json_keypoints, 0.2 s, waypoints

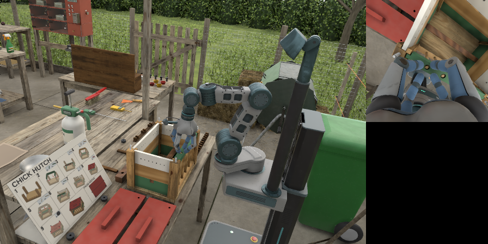R 379 194 255, 7 3 -100, -23 -97 -5, 29, tips 0 -24 157, 24 0 157, 0 24 158, -24 0 158. Base. Camera 57 1245 950, 26 -85 -45, -94 -33 8
{"arm": {"points": [369.9, 189.5, 374.8, 384.2, 217.6, 256.4, 373.0, 169.6, 253.9], "thumb": [0.0, -24.0, 157.2], "index": [24.1, 0.0, 157.3], "middle": [0.0, 24.3, 157.6], "ring": [-23.8, 0.0, 157.7]}, "base": [0.0, 0.0, 0.000]}

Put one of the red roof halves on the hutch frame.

{"arm": {"points": [370.9, 197.6, 389.2, 384.8, 234.7, 271.2, 373.7, 169.7, 267.9], "thumb": [0.0, -33.0, 157.2], "index": [33.1, 0.0, 157.3], "middle": [0.0, 33.3, 157.6], "ring": [-32.8, 0.0, 157.7]}, "base": [-0.2, 0.0, 0.000]}
